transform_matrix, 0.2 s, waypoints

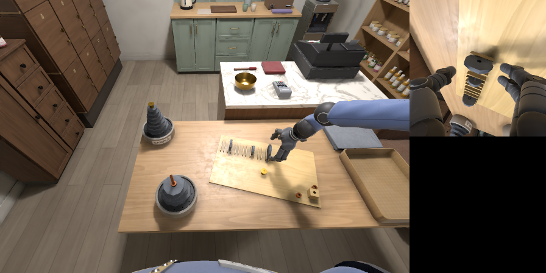R 735 -377 912, 29 19 -94, -96 8 -28, 94, tips 0 -59 177, 15 58 178, -15 58 178. Base. Head 0 50. Camera 134 -9 1728, 64 0 -77, 0 -100 -1
matrix: -0.023 -0.955 0.295 0.735 -0.978 0.084 0.193 -0.377 -0.209 -0.283 -0.936 0.912; gripper: 0.094; thumb: 0.000 -0.059 0.177; index: 0.015 0.058 0.178; middle: -0.015 0.058 0.178
base: 0.000 0.000 0.000
head: 0.001 0.872

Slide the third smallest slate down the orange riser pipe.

matrix: -0.023 -0.955 0.295 0.745 -0.978 0.083 0.194 -0.377 -0.210 -0.284 -0.935 0.872
head: 0.006 0.872
